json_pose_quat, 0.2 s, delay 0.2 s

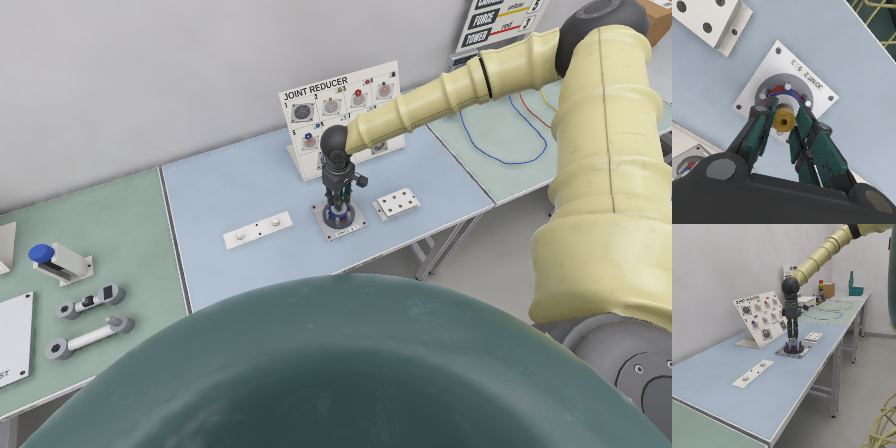R 633 -132 101, 0 -2 -100, -57 82 -1, 26. Base. Head -12 60. Camera 116 -15 851, 50 -10 -86, -21 -98 0
{"arm": {"position": [0.633, -0.132, 0.101], "rotation": [0.002, 0.301, -0.954, 0.008], "gripper": 0.026}, "base": [0.000, 0.000, 0.000], "head": [-0.207, 1.039]}

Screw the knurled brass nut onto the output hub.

{"arm": {"position": [0.634, -0.132, 0.096], "gripper": 0.018}}
